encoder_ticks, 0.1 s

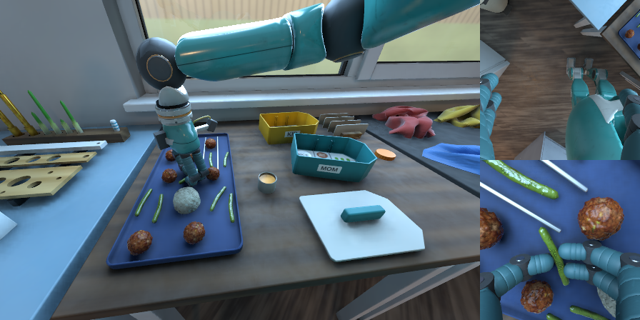R joints 63 50 -64 96 70 -83 -118, 456 -188 5, -1 -1 -100, -100 7 1, 7, tips 0 -15 129, 12 7 130, -12 11 130. L joints 126 88 -74 121 -50 104 -24, 299 239 424, 0 0 -100, 0 -100 0, 126, tips 0 75 145, 12 -74 147, -12 -74 147. Torso joints 477. Base. Head -46 36. Camera 169 -63 266, 57 -58 -58, -72 -70 0
2767,2616,1316,3142,2842,1106,701,7,0,-15,129,12,7,130,-12,11,130,3486,3048,1205,3427,1480,3228,1776,126,0,75,145,12,-74,147,-12,-74,147,477,0,0,2048,1527,2453

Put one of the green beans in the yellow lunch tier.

2776,2623,1323,3154,2853,1092,706,0,0,-11,128,12,6,129,-12,8,129,3486,3048,1205,3427,1480,3228,1776,126,0,75,145,12,-74,147,-12,-74,147,477,0,0,2048,1527,2453
